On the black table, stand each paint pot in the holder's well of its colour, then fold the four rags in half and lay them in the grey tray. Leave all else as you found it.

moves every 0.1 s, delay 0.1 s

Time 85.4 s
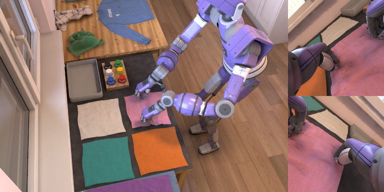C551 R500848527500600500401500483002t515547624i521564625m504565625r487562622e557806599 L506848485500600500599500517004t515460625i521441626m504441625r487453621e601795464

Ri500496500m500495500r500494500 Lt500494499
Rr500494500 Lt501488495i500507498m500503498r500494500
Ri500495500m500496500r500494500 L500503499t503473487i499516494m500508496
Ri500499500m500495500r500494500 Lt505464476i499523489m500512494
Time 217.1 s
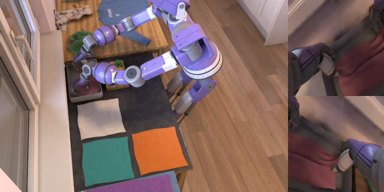C551 R399843583510599501401510490040t515519624i521574625m504575625r487574621e478790632 L404844537511599502599489511040t515481624i521426625m504425625r487426622e489777504

R498497500 L499497499
R499494500500500501500 L499493499499500501500
R499488500500499502500 L500487499499499502500
R499482500500499504500 L501482500499499503500
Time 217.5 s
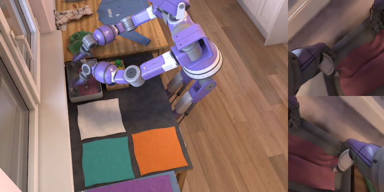C551 R398841583509600501401509489040t515519624i521574625m504575625r487574621e478790632 L403841537509600501599491511040t515481624i521426625m504425625r487426622e488776504

R499478500499498505500 L503479501500498505500
R501479500499498505500 L505479501500498505500e502495482
R502479501499497505500 L506479501499497505500
R503478500499497506500 L507478501499497506500
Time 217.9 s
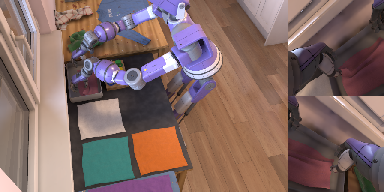C551 R398832583502600500401502486040t515519624i521574625m504575625r487574621e478789636 L405832537502600500599498514040t515481624i521426625m504425625r487426622e489774497

R503480501499497506500 L507480501499497506500
R502481501499497505500e501495513 L507481501499497505500
R501485501500498504500e500494510 L505485502499498504500
R501490501500499503500 L503490501
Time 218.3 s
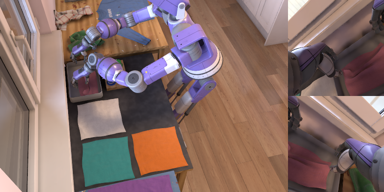C551 R398825584495600499402495483040t515519624i521574625m504575625r487574621e479788640 L407825537495600499598505518040t515481624i521426625m504425625r487426622e491774493

R501496500 L501495501500500501500
hold
hold
hold
R500501499t500501500i500499500m500499500r500497500 L501502500i500501500m500501500r500503500
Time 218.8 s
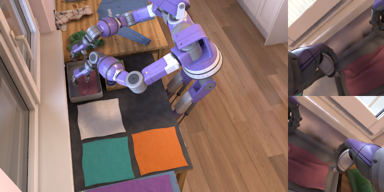C551 R398823584493600499402493482040t515519624i521574625m504575625r487574621e479787642 L407823538493600499598507518040t515481624i521426625m504425625r487426622e491774491

R499504499500499499500t501511498i500495499m500497499 L501504500t501489498i500506499m500503499
R498509499500499498500t500502500i500498500m500498500r500498500 L500509500500499500500t500498500i500502500m500502500r500502500
R497512499500499497500t500506499i500497500m500498500r500499500 L500512500t500494500i500503500m500502500r500501500
R496517499501499496500t501517495i500490498m500495499 L500516501500499500500t501481495i500511498m500506499
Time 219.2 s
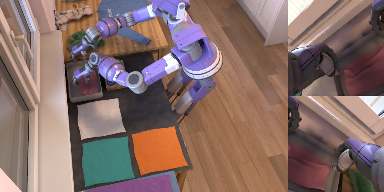C551 R398825583495600498402495481032t515525624i521571625m504572625r487572621e479787641 L407826538494600499598507519032t515476624i521429625m504427625r488428621e491774492

R495520499501498496500t500500501i500500501m500500501 L500519502500499500500t500500501i500501500m500500501
R495522498501498496500t500493502i500503501m500500501 L500522502500499500500t499507502i500497501m500500501
R495522498501499496500i500505501 L500523501500499501500
R496522498501499497500 L501523501e502507506
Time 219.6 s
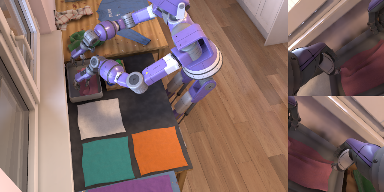C551 R396835583502600500402502479031t515525624i521570625m504571626r487571621e478788636 L407835538493600499598507520031t515475625i521430625m504429626r488429621e492779495

R498520499500499498500 L501522501500499500500e501506506
R499517500500500499500 L500519500e501505506
R500515500 L500517500
R500508500 L499509499
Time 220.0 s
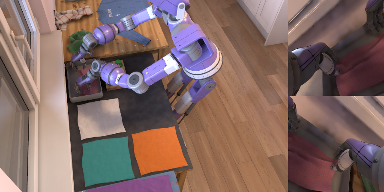C551 R396842582504600500402504478032t515523625i521570625m504571626r487571621e478789633 L408843539494600499597507521032t514477625i521430626m504429626r488429621e493781497

R501506500 L500506500
L500503500
hold
hold
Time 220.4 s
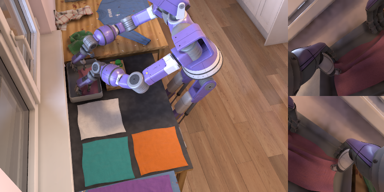C551 R396843583504600500402504479032t515523625i521570625m504571626r487571621e478790633 L407845538493600499597507521032t514477625i521430626m504429626r488429621e493782498

hold
R500503500 L500501500
R500505500 L500502500
R500507500 L500503500
R500505500 L500503500
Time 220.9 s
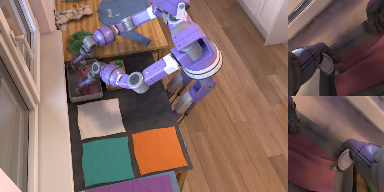C551 R396845583504600500402504479032t515523625i521570625m504571626r487571621e478791632 L407845538493600499597507521032t514477625i521430626m504429626r488429621e493782498

R500504500
hold
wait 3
L500501500
R500501500
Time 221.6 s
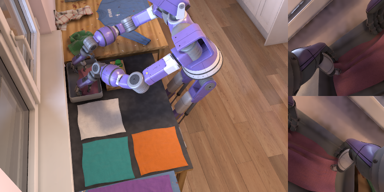C551 R396846582504600500402504478032t515523625i521570625m504571626r487571621e478791632 L407846538493600499597507521032t514477625i521430626m504429626r488429621e493782499

L500502500
R500502500 L500502500
L500502500
R500502500 L500502500
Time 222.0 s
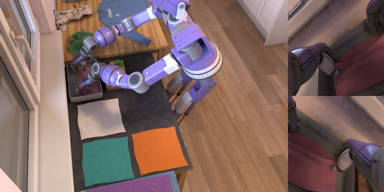C551 R396847583504600500402504479032t515523625i521570625m504571626r487571621e478791632 L407847538493600499597507521032t514477625i521430626m504429626r488429621e493783499

R500502500 L500503500
R500502500 Lt501500499
R500502500
hold
Lt502500500
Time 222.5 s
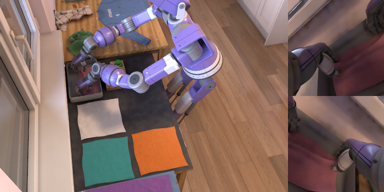C551 R396847582503600500402503479032t515523625i521570625m504570625r487571621e478791632 L407847538494600499597507521032t514477624i521430626m504429626r488429621e493783499

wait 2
Rt500507500i500495500m500495500r500495500 Lt501497501i500506500m500506500r500505500
L501501500
Ri500495500m500495500r500495500 L502502500t501496501i500506500m500506500r500505500
Rt500505500i500495500m500496500r500495500 L502502500t500495500i500506500m500506500r500505500
Rt500505500i500495500m500496500r500495500 L502502500t500494500i500506500m500506500r500505500
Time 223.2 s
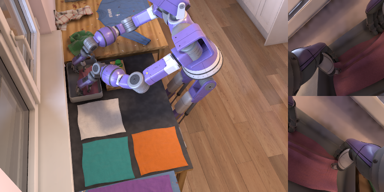C551 R396847582504600500402504478021t515529625i521565625m504565625r487566621e478791632 L408847539494600499597507521023t515474625i521436626m504436626r488434622e493783499

Rt500505500i500495500m500496500r500495500 L502502500t500494500i500506500m500506500r500505500
Rt500506499i500495500m500496500r500495500 Lt500494500i500506500m500506500r500505500
Rt500506499i500495500m500496500r500495500 L501502500t500494500i500507500m500506500r500505500
Rt500506500i500494500m500495501r500495500 L502502500t501493499i500507499m500506499r500505500
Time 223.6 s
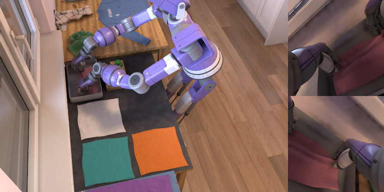C551 R396847582504600500402504478012t515533625i521560626m504560625r487560622e478791632 L409847539493600499597507521011t514468625i521442626m504443626r488440622e494783498

Ri500494500m500495500r500495500 Lt501493499i500508498m500506499r500505500
Rt500505500i500494500m500495500r500495500 L501502500t501494499i500507498m500506499r500505500
Rt500507500i500493499m500494500r500495500 Lt500494500m500506500r500505500
Rt500509499i500492498m500494500r500495500 Lt501490497i499505498m500503498r500507500
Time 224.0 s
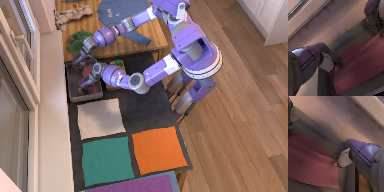C551 R396847582504600500402503478003t515537625i521555627m504555626r487554622e478791632 L409847539493600499597507521000t515464625i521448626m504449626r487446622e494783498

Rt500504499m500493499r500495500 Lt503473488i498516493m501508495
Rt500513495i499492497m501495497 Lt506458477i497525488m502514492
Rt502530487i497483493m501491495 Lt507456473i497528485m502515492
Rt505544476i496475487m501487492 Lt508457474
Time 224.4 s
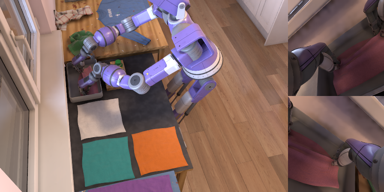C551 R395847582503600500402503478000t516537626i522551626m504552627r487548622e478791632 L409847539493600499597507521000t513461624i520448626m503450625r487453622e494783498

Rt506548471i495472485m501485491
Ri493474486 Lt508459475
Ri495472485m503489494 L500501500
Rt506546473m501487493
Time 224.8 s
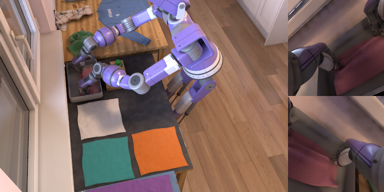C551 R395847582503600500402503478000t516541625i522551626m504550625r487547622e478791632 L409847539493600499597507521000t513458624i522450626m503450626r487453622e494783498

Lt508459475i496527485m502515492
hold
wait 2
R501502500t506546472 L500500500
R502500501500500500500 L500498501
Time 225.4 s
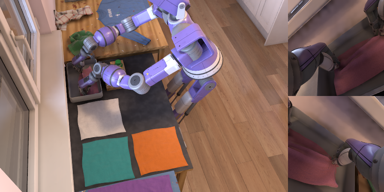C551 R396846582503600500402503478000t516541625i522551626m505551625r487547622e478791632 L410847539493600499597507521000t513458624i522450626m504450626r487453622e494783498

R503496502500500501500 L501494501
R504492502 L502490501
R507489502500500502500 L504487500
R510487503500500502500 L507485501
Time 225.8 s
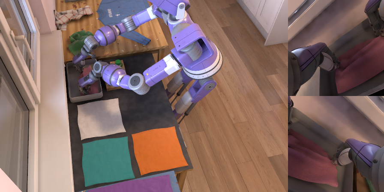C551 R397844583502600500402502479000t516541625i522551626m505551626r487547622e480791635 L410843539493600499597507521000t513458624i522450626m504450626r487453622e494783496

R513488504500500502500 L509486502500500499500
R514487503499500502500 L509487502500500498500
R514488503 L509489501
R513489503500500501500 L508490502
